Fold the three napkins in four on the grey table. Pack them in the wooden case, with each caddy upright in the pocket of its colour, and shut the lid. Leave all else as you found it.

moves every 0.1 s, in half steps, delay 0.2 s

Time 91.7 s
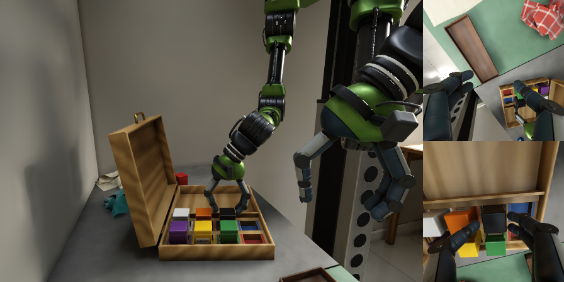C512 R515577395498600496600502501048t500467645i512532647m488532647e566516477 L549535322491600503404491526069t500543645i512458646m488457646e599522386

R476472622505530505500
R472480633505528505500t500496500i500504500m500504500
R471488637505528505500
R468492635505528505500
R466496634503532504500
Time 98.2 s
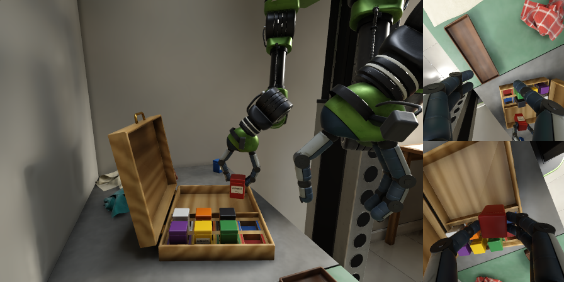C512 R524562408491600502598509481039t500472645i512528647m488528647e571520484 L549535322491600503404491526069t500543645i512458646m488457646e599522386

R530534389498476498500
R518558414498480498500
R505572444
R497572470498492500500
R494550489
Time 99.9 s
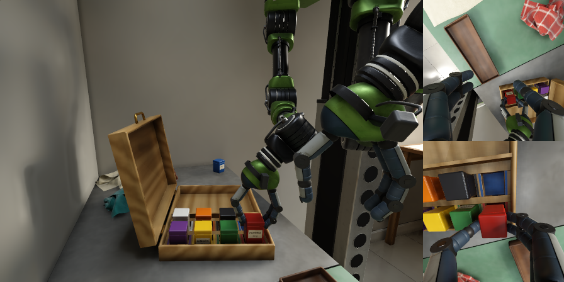C512 R531577378491600499600509501039t500472645i512528647m488528647e570509462 L549535322491600503404491526069t500543645i512458646m488457646e599522386

R500510502
R501512504
R501514504
R503514504
R502512502
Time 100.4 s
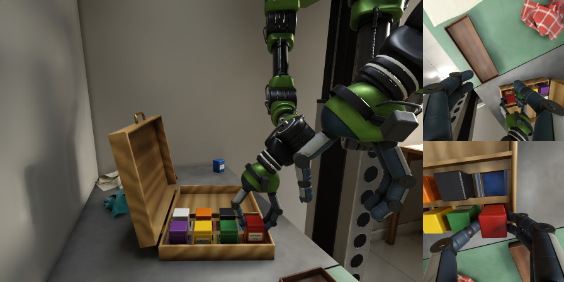C512 R531579377491600499600509501039t500472645i512528647m488528647e570508462 L549535322491600503404491526069t500543645i512458646m488457646e599522386

R502512502
hold
hold
hold
hold
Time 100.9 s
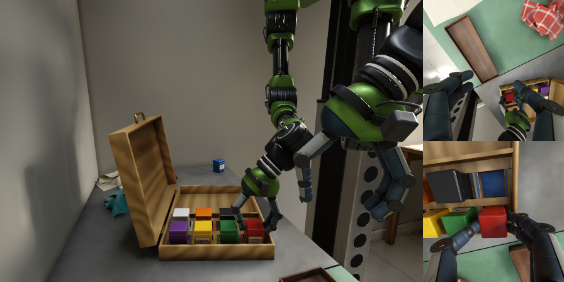C512 R531582378491600500600509501039t500472645i512528647m488528647e570508461 L549535322491600503404491526069t500543645i512458646m488457646e599522386

Rt500505499i500495499m500495499
Rt500501500i500499500m500499500
Rt500499500i500502500m500502500
Rt500498500i500503500m500503500
hold
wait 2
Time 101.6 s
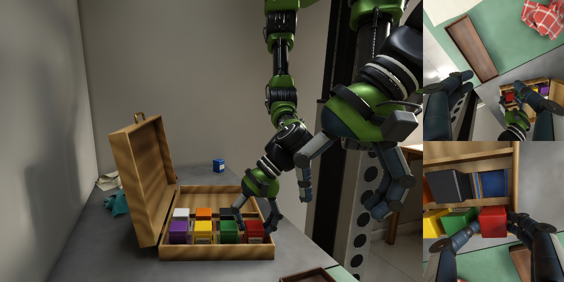C512 R531582378491600499600509501044t500469645i512530647m488530647e570508461 L549535322491600503404491526069t500543645i512458646m488457646e599522386

hold
R500478502t500499500
R501456506500502500500t500496500i500503500m500503500
R498436527500508500500t500497500
R497430551500514500500t500496500i500504500m500504500
R490442585500518500500
R485458612502518500500t500497501i500503500m500503500
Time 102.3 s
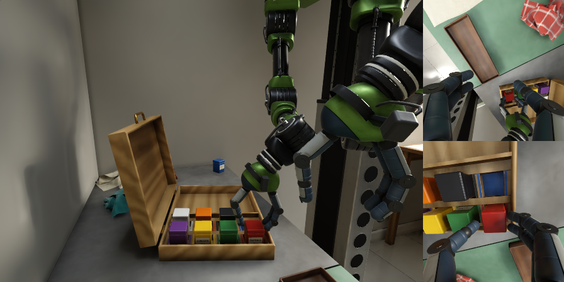C512 R531577378491600499600509500049t500466645i512532647m488532647e570509463 L549535322491600503404491526069t500543645i512458646m488457646e599522386

R479474629502518500500
R477484638502516500500t500498500i500503500m500503500
R477490640502516500500
R477492640502516500500t500498500i500503500m500503500
R479494639502516500500t500498500
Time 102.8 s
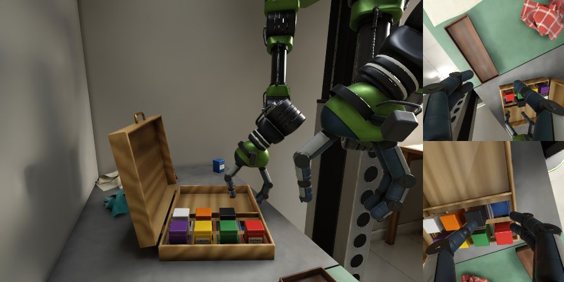C512 R528569398491600501599509489056t500463646i512536647m488536647e572518480 L549535322491600503404491526069t500543645i512458646m488457646e599522386

R479494639502516500500t500498500
R479496639500518500500
R481498639500520500500
R481500639500522500500
R483500639502524500500
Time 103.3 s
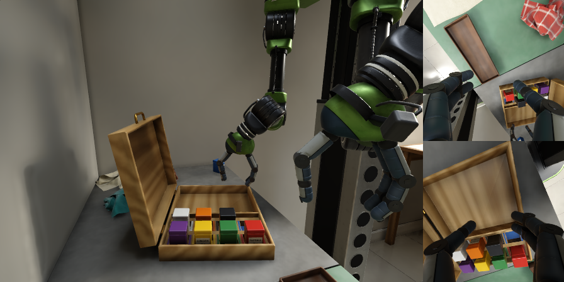C512 R525568422492600502598509480061t500460645i512538647m488538647e575524501 L549535322491600503404491526069t500543645i512458646m488457646e599522386

R483500639502524502500
R485500640502524502500
R485500640502524502500
R487500640500524500500
R487502640500524500500
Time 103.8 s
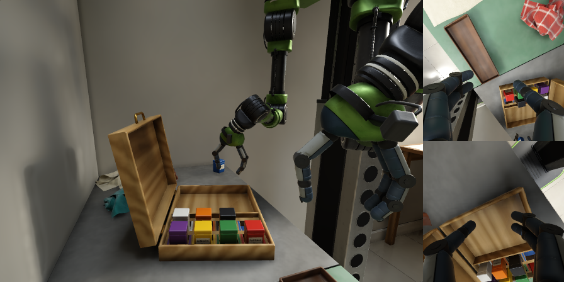C512 R521568451492600503593508464061t500460645i512538647m488539647e582525519 L549535322491600503404491526069t500543645i512458646m488457646e599522386

R487502640500524500500
R487502640502526502500
R487502638502526502500
R487504638502526502500
R487506638502524502500
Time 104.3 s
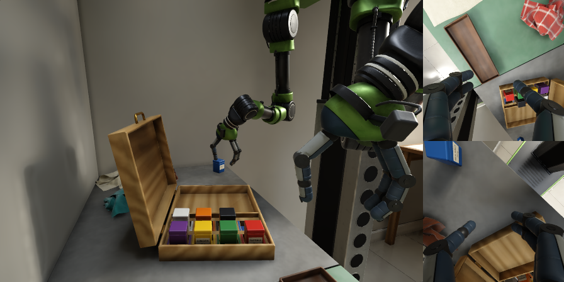C512 R518568478493600504586508449061t500460645i512538647m488539647e595522530 L549535322491600503404491526069t500543645i512458646m488457646e599522386

R489512638502522502500
R489522636502518502500
R489544624500516502500
R489566605500514502500
R492576574
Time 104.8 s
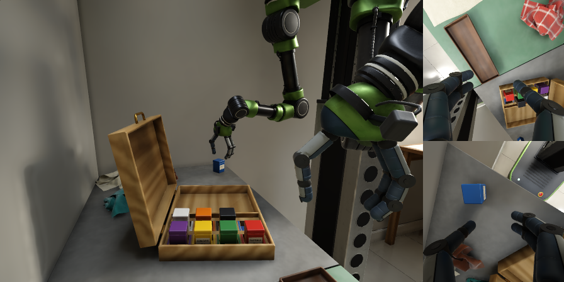C512 R516570505494600505577508436061t500460645i512539647m488539647e610519529 L549535322491600503404491526069t500543645i512458646m488457646e599522386

R497574543
R499552518
hold
hold
R500504502
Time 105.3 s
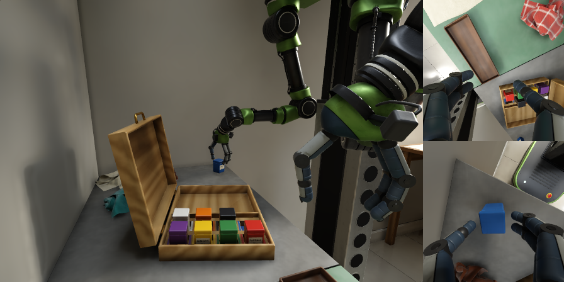C512 R514583519494600506573508432061t500460645i512539647m488539647e614518521 L549535322491600503404491526069t500543645i512458646m488457646e599522386

hold
R500500502
Rt500504500i500496500m500496500
Rt500505500i500495500m500495500
Rt500505500i500495500m500495500
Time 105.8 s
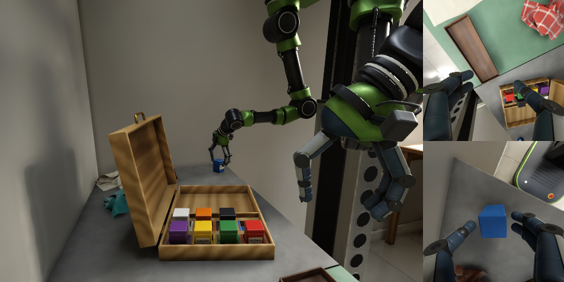C512 R514584519493600506573509432061t500460645i512538647m488539647e614518521 L549535322491600503404491526069t500543645i512458646m488457646e599522386

Rt500505500i500495500m500495500
Rt500505500i500495500m500495500
Rt500505500i500495500m500495500
Rt500505500i500495500m500495500
Rt500505500i500495500m500495500
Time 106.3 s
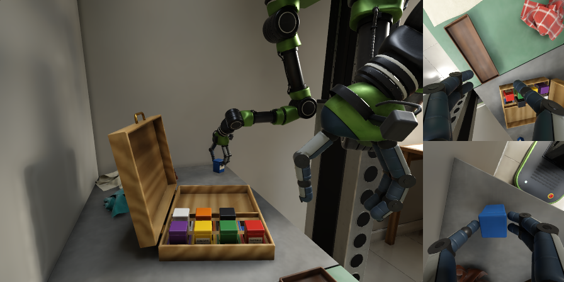C512 R514584519493600506573509432047t500468645i512531647m488531647e614518521 L549535322491600503404491526069t500543645i512458646m488457646e599522386

Rt500501500i500495500m500494500
Rt500503499i500498499m500498499
Rt500507498i500495498m500495498
Rt500512497i500493498m500493498
Rt500512497i500492498m500492498
hold
Rm500491498
hold
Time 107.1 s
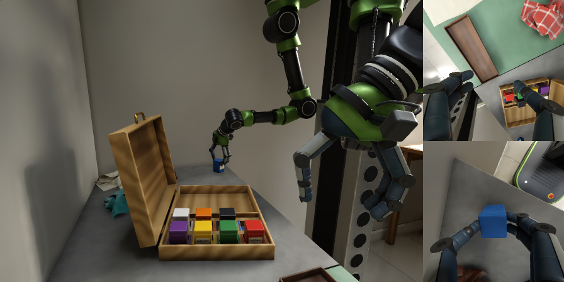C512 R514584519493600506573509432039t500472645i512528646m488528646e614518521 L549535322491600503404491526069t500543645i512458646m488457646e599522386

hold
R502478502
R502456498
R504426485500496500500
R506408466500492498500
R511412435500488498500
R514428406500486498500
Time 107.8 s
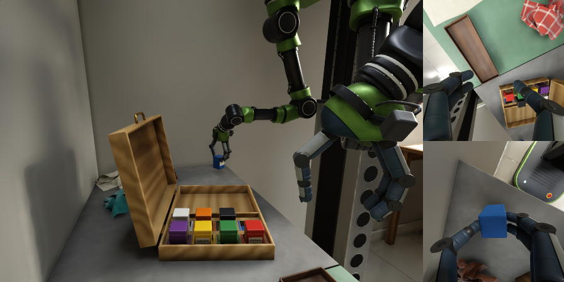C512 R514577518493600506573509432039t500472645i512528646m488528646e615518522 L549535322491600503404491526069t500543645i512458646m488457646e599522386

R519452383500482500500
R521468373500480500500
R526480368500476500500
R528486365500474498500
R530490365500472498500
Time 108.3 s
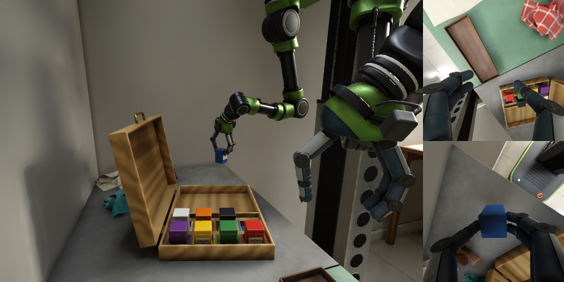C512 R517565499493600506580509441039t500472645i512528646m488528646e608519531 L549535322491600503404491526069t500543645i512458646m488457646e599522386

R532492365498472498500
R532492365498472498500
R534494364498472498500
R534494364498472498500
R534496364498472498500
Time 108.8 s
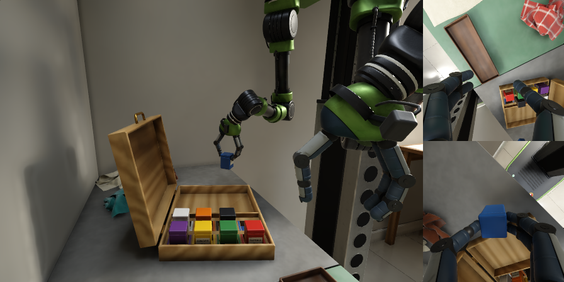C512 R521564475492600505589509455039t500472645i512528646m488528646e594522532 L549535322491600503404491526069t500543645i512458646m488457646e599522386

R532496365498472500500
R530498365500474500500
R528498365500474500500
R528498365498478498500
R526498366498480498500
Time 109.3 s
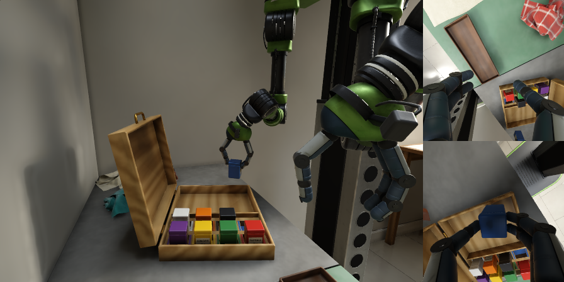C512 R527563446491600504596509473039t500472645i512528646m488528646e582525519 L549535322491600503404491526069t500543645i512458646m488457646e599522386

R526500366498482498500
R524500366498482500500
R522502364498482500500
R518502365498480500500
R514508368498478498500
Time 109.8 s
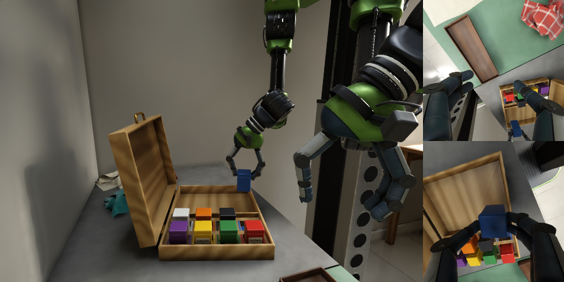C512 R531563419491600502599509486039t500472645i512528646m488528646e576524500 L549535322491600503404491526069t500543645i512458646m488457646e599522386

R505530388498480498500
R497554411498482500500
R491570445
R489570469498494500500
R492550489
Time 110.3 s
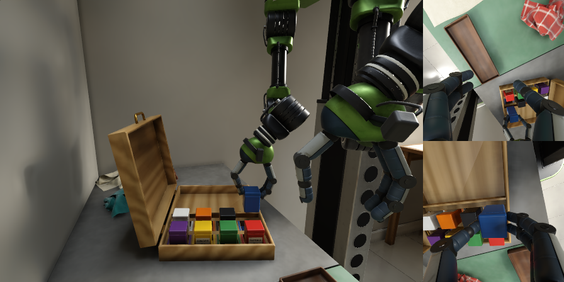C512 R532569396491600501600509499039t500472645i512528646m488528646e573519481 L549535322491600503404491526069t500543645i512458646m488457646e599522386

hold
hold
hold
hold
hold
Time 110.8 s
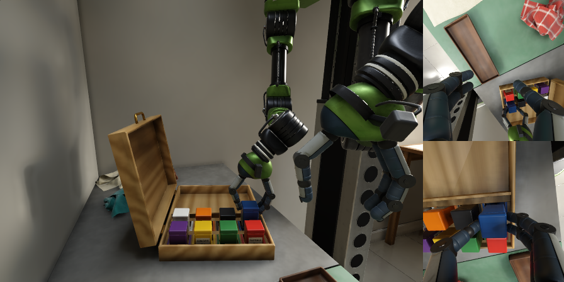C512 R531577393492600500600508501039t500472645i512528646m488528646e572517477 L549535322491600503404491526069t500543645i512458646m488457646e599522386

hold
R500500502
hold
R500502502
R500504502
R500508502
R500510502
R500512502
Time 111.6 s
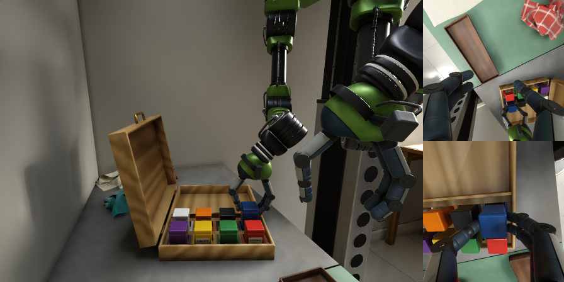C512 R531577393492600500600508501039t500472645i512528646m488528646e572517478 L549535322491600503404491526069t500543645i512458646m488457646e599522386

R503512504
R503512504
R503512504
R500514502
R500512502
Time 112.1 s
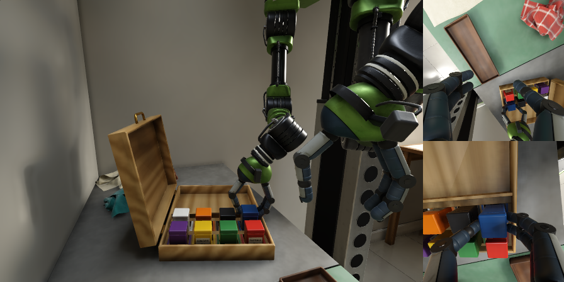C512 R531580393491600500600509501039t500472645i512528646m488528646e572517477 L549535322491600503404491526069t500543645i512458646m488457646e599522386

R500508502
hold
hold
hold
hold
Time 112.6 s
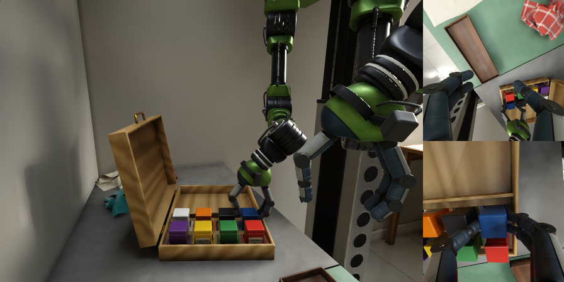C512 R531582393491600500600509501039t500472645i512528646m488528646e572517477 L549535322491600503404491526069t500543645i512458646m488457646e599522386

hold
R502500502t500505499i500496499m500496499
Rt500501500i500499500m500499500
Rt500498500i500502500m500502500
Rt500498500i500502500m500502500
Ri500502500m500502500
Rt500499500
hold
Rt500499500
hold
Rt500499500
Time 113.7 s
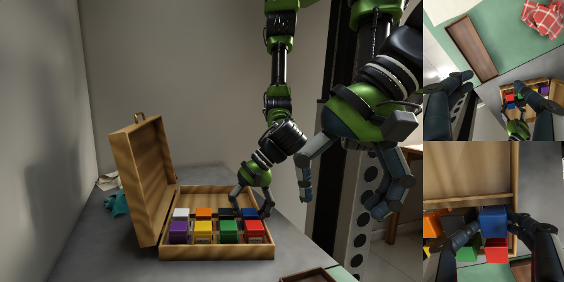C512 R531582393491600500600509501044t500469645i512531646m488530647e572517477 L549535322491600503404491526069t500543645i512458646m488457646e599522386

hold
Rt500499500
hold
R500494502 L500494502
R500484502e500484498 L500484502e500484498
R500468502t500499500e500466498 L500466502e500468500
R501448504e500450498 L503448504e500450498
R501432504t500501500e500442500 L503432504e499442496
R503426504e500440500 L503426504e497438494
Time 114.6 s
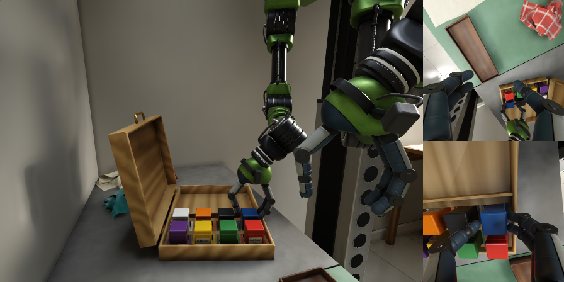C512 R531579393491600500600509501045t500468645i512531646m488531647e572515477 L548532322491600503404491526069t500543645i512458646m488457646e599521386

R502432502t500500501e500440498 L503430504e497438494
R502436502t500499500e499440496 L500436502e499440496
R500440502t500499500e499440496 L500440502e500442498
R500440502e500440498 L500440502e500442498
R500442502e500440498 L503440504e500442500
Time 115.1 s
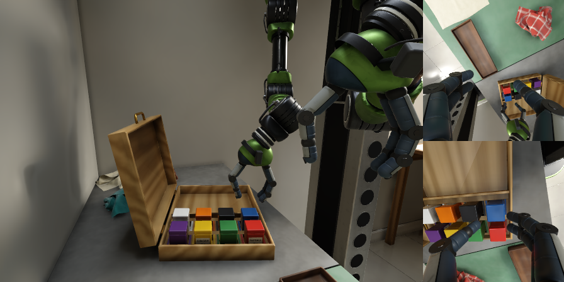C512 R531567393491600500600509501045t500468645i512531646m488531647e572504477 L549519322491600503404491526069t500543645i512458646m488457646e599509386

R500448502e499440496 L503448504e500442502
R502462502e499446496 L503460504e503450506
hold
hold
R501496504
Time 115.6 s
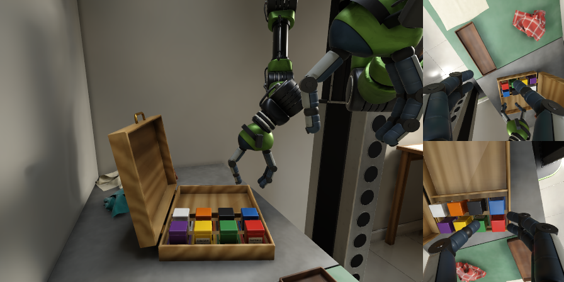C512 R531557393491600500600509501046t500468645i512531646m488531647e572493477 L549509322491600503404491526069t500543645i512458646m488457646e599498386

hold
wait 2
B500500499
B498499490
B493497474
B489496457
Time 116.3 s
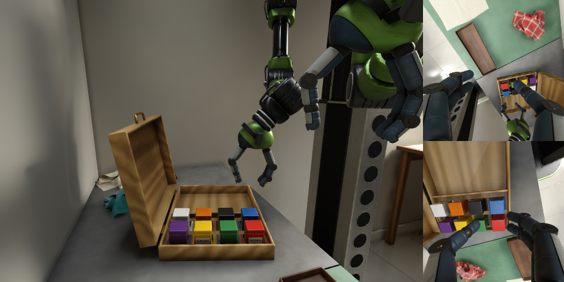C512 R531556393491600500600509501046t500468645i512531646m488531647e572491477 L549509322491600503404491526069t500543645i512458646m488457646e599496386

B486496448
B487496450
L503498503 B490496463
B496498482
R499500496
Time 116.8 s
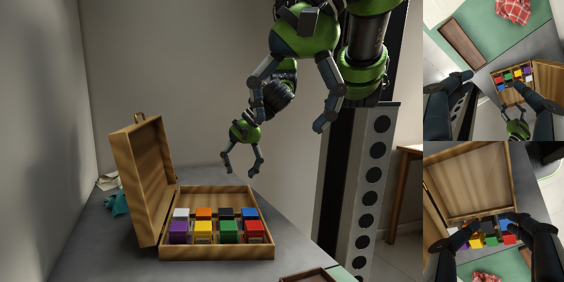C512 R526556411492600501599509485046t500468645i512531646m488531647e579491486 L533508338492600504409491541069t500543645i512458646m488457646e593496392

hold
hold
hold
hold
hold
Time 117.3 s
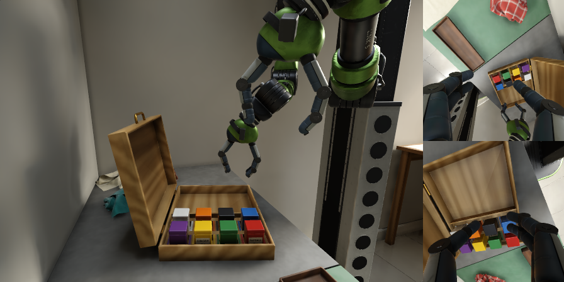C512 R525556411492600502598508483046t500468645i512531646m488531647e580491487 L530509338492600504410491542069t500543645i512458646m488457646e591496393

hold
hold
hold
hold
hold
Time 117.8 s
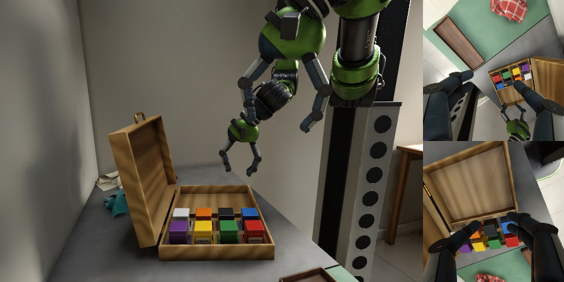C512 R525556412492600502598509484046t500468645i512531646m488531647e580491488 L531509339492600504410491542069t500543645i512458646m488457646e592496394

hold
hold
R497500510496506499500 L498504507496506501500
R489504517490514497500 L493512511492512501500m500501500
R477510530485526495500 L486524520484522502500
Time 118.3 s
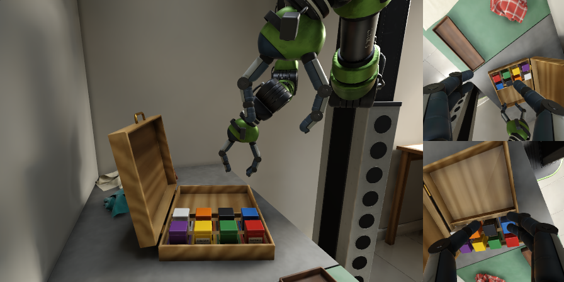C512 R525556412492600502598509483046t500468645i512531646m488531647e580491488 L530509339492600504410491542069t500543645i512458646m488457646e592496394

R470512540479536495500 L480532528480530503500t500499500i500501500
R464514549476542494500 L476536534475536502500
R463514551475546494500 L475536537473540503500m500501500
R463512551475546494500 L475536537473540503500
R462512549475546494500 L475536537474542505500t500499500
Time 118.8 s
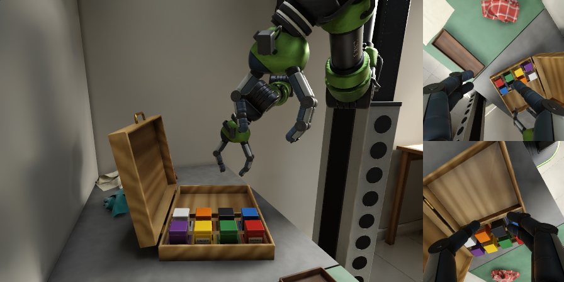C512 R520558418494600492593502464046t500468645i512531646m488531647e579493492 L527514343490599494418495558068t500543645i512458646m488458646e593497398

R462512549475546494500 L475536537474542505500t500495500i500503500m500503500
R461510550475548494500 L474536539474542505500t500499500i500501500m500501500
R461510552475548494500 L474534539474542505500t500496500i500503500m500503500
R461508550477548495500 L474532541474542505500t500500501i500501500m500501500
R463508551477548495500 L475530543474544505500
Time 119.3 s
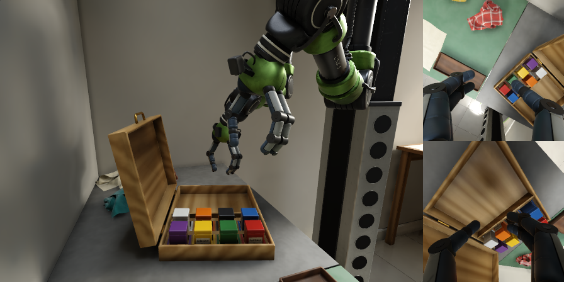C512 R513561427493597476577490437046t500468645i512531646m488531647e579495499 L521522349484597480438505578063t500540645i512460646m488460646e596498404

R462506549478548497500 L476530545474544505500t500501500m500501500
R462504549478548497500 L476528547476546504500
R462506549478548497500 L477528549476546504500t500499499
R462504548478548497500 L479526548476548504500t500499500i500501500
R462504548480548497500 L480524550477548506500
